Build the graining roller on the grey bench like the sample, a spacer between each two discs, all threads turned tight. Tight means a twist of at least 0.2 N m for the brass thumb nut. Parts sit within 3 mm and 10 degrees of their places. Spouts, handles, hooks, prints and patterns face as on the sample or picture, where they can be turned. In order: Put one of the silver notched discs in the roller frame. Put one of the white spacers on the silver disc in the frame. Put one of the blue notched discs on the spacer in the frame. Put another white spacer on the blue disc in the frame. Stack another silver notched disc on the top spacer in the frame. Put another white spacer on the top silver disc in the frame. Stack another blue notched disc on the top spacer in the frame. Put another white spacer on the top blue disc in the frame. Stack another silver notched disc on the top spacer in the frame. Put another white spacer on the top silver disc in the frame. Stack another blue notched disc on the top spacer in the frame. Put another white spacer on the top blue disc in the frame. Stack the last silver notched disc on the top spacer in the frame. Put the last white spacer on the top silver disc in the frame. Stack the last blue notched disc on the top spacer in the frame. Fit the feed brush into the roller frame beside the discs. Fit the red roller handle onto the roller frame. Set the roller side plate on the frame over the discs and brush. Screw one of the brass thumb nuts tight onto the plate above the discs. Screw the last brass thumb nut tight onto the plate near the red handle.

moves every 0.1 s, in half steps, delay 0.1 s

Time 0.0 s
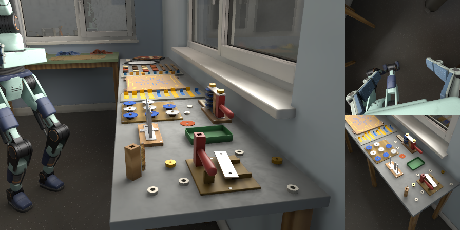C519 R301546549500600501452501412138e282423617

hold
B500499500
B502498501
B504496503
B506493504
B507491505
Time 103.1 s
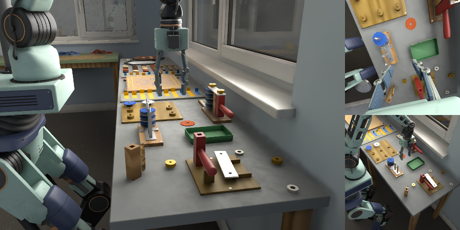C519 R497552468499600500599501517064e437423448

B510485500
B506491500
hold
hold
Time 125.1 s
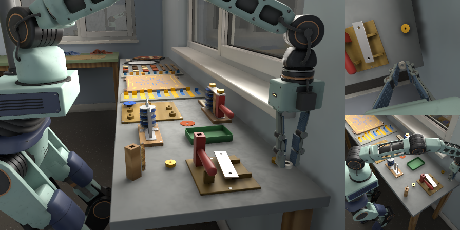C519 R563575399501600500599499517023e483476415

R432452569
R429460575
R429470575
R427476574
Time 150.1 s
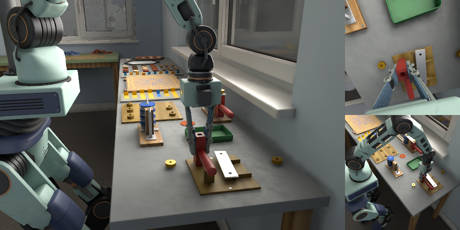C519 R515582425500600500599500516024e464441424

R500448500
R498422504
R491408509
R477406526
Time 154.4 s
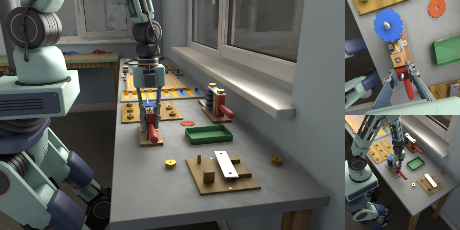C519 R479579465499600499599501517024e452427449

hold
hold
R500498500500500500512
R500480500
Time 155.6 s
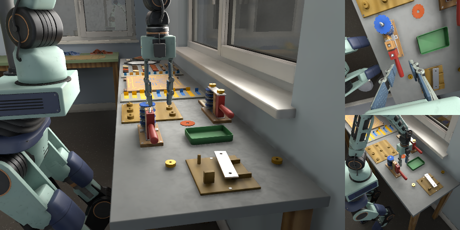C519 R490557456499600500599501515045e434419443

R581506424500506498500
R578508428
R581512426498504498500
R578518428498506498500
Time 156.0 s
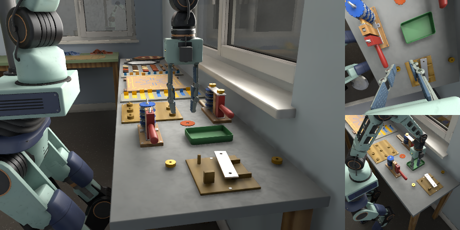C519 R505558442499600500599501512045e445425434

R578524430
R576534430498504498500
R574544434498504498500
R560558444500504498500
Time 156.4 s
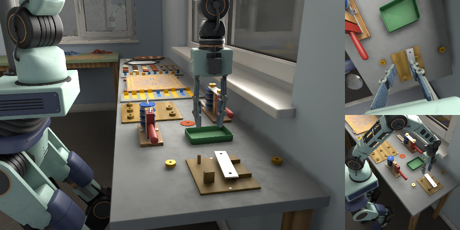C519 R524565425499600500600501508045e457435426

R549572457500504498500
R529568475498504498500
R513554491
R502528498
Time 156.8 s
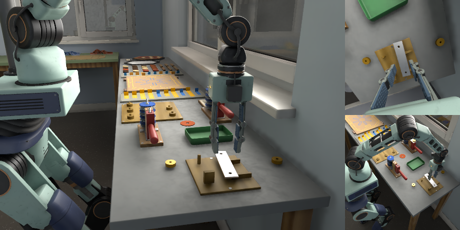C519 R532578417499600500600501506045e468448419

R500510500
hold
hold
R500516500
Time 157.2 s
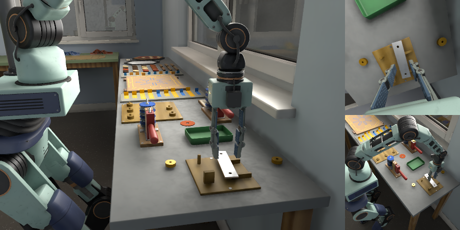C519 R532581417500600500600500506045e469450419

R500530500
R500532502
R500526500
R500516500
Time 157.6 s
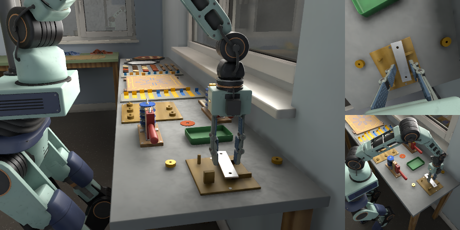C519 R532586417500600500600500506045e471452419

R500510500
hold
hold
R500498498500500500481
hold
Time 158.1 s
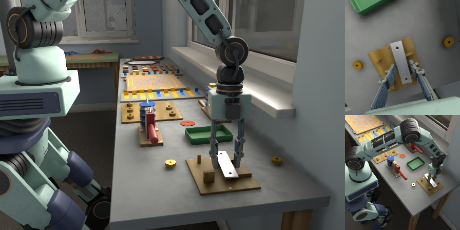C519 R532588417500600500600500506045e473454419

hold
hold
hold
hold
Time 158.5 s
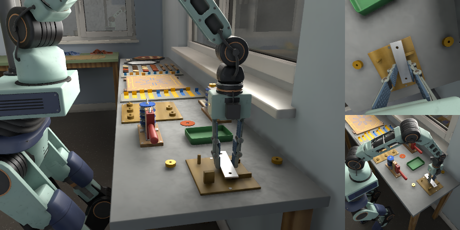C519 R532588417500600500600500506034e472454418

R500500500500500500492
hold
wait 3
R500478502
R498452504
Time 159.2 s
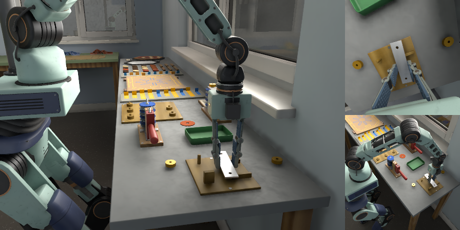C519 R532588417500600500600500506033e472454418

R489426513500498500500
R475416527
R461420546500496500500
R447434557
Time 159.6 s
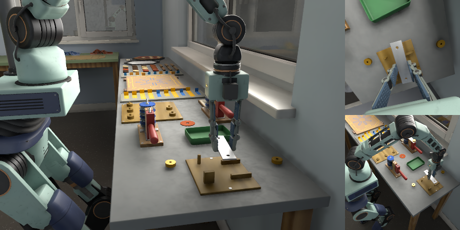C519 R530574420500600499600500507033e465444421

R440452566502496502500
R436462569502496502500
R433470575502496502500
R434478573
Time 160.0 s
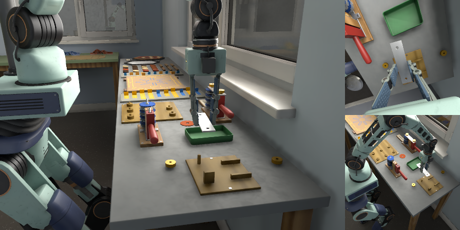C519 R517563433501600500600499510033e454431429

R431484577502496502500
R431486577
R431490575500496502500
R429492577500496502500
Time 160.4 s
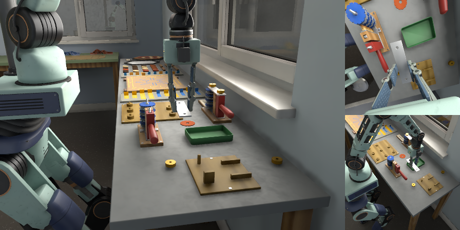C519 R503559449500600500599500512033e444424438

R431494577502496502500
R431498575502496502500
R434502573
R440506568502498500500
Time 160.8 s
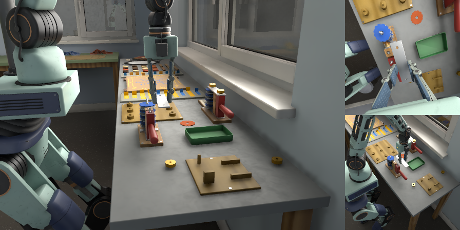C519 R489558464500600500599500515033e435420446

R456512550502496500500
R475518527
R491514511
hold
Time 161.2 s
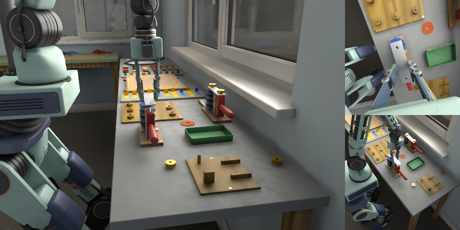C519 R478559476500600500599500517033e433419450

hold
hold
hold
R502504500
R502508500
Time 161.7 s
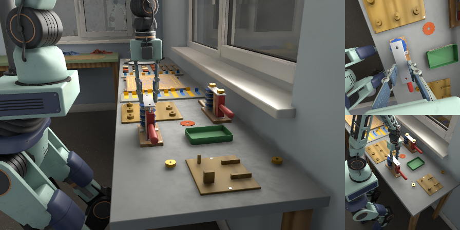C519 R477561477500600500599500517033e434419450

R500510500
R500510498
R500510498
R500510500
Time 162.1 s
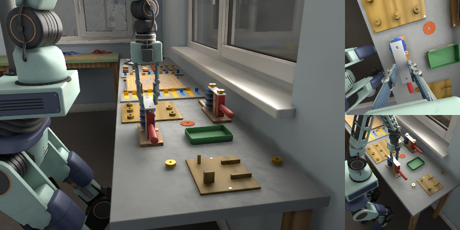C519 R477563477500600500599500517033e436420450

R500510500
R500510500
R500510500
R500508500
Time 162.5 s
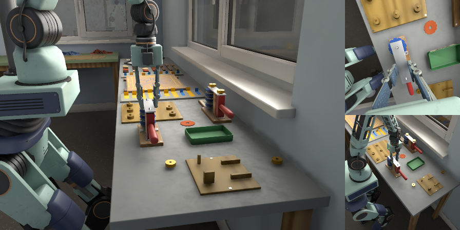C519 R477565477500600500599500517033e439421451

hold
hold
R500500500500500500500
hold
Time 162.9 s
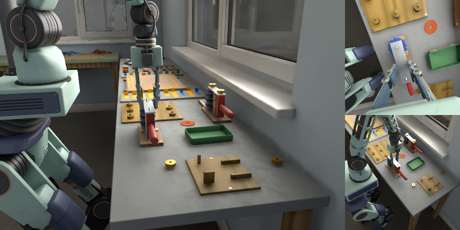C519 R477566476500600499599500517033e440421451

hold
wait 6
R500500500500500500510
R500500500500500500508
hold
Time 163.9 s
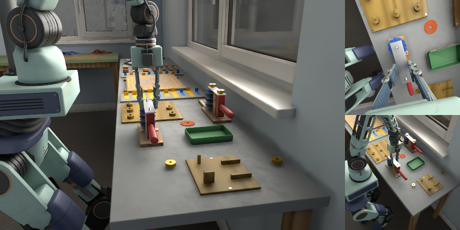C519 R477566476500600499599500517033e439421451

hold
R500490500
R500470500500500502500
R504458486
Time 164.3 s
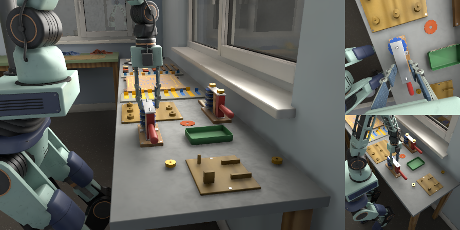C519 R477565477500600499599500517041e439421451

R515460453500502500500
R526470424
R532488409500504500500
R535504401500504500500
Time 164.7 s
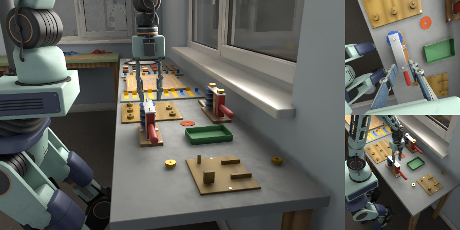C519 R480557468500600500599500516041e430418448

R535512401500504500500
R533518405498504500500
R533526405498504500500
R532536409498504498500
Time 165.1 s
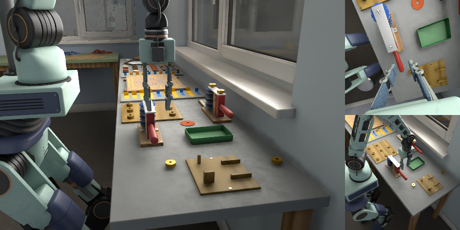C519 R488559447499600501599501513041e435420440

R529550417498504498500
R526566428
R520576450498504500500
R511576469
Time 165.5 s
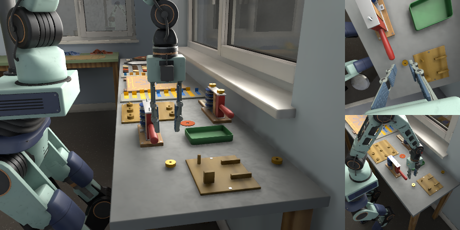C519 R494570429499600501599501511041e445427429

R503560488
R500538496
hold
hold
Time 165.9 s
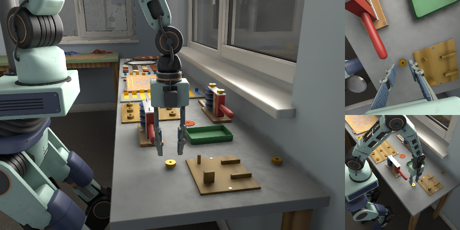C519 R495582425499600500600501509041e456435425

hold
hold
R500516500500502500500
R500530498
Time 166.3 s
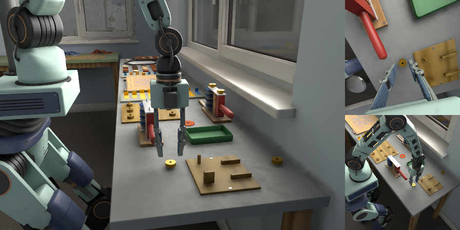C519 R495583425500600500600500509041e456434425

R500534498
R500526500
R500516500
R500508500
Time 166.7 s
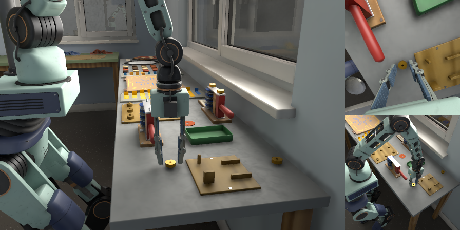C519 R495589424499600500600501508041e461439425

R500502500
hold
R500500500500500498481
hold
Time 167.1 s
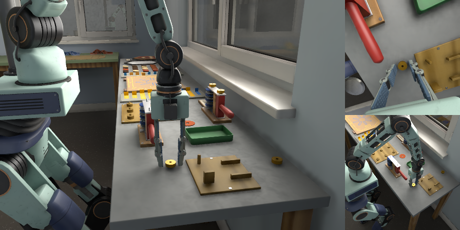C519 R496590424500600500600500508041e462439425

R500500500500500500500
hold
hold
hold
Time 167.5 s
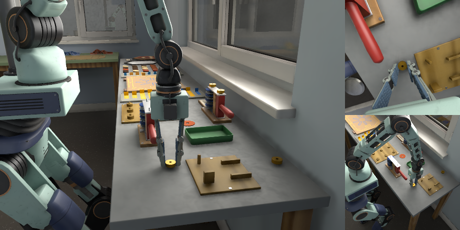C519 R496590424500600500600500508028e462439425

hold
hold
R500474502
R500446504
R495418510500498500500
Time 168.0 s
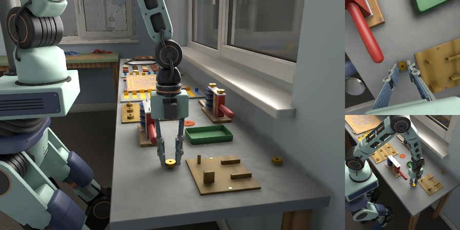C519 R496589424500600500600500508028e460438425

R491406523
R487406541500496502500
R481414560
R475432578502496502500
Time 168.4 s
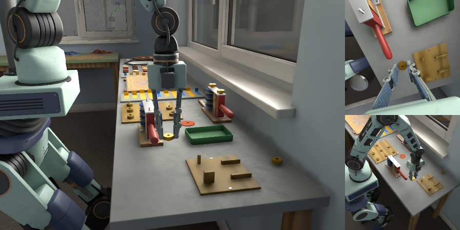C519 R494572428501600500600499509028e445426430

R472446589
R471464595502498500500
R470476603502496500500
R468486605502496502500
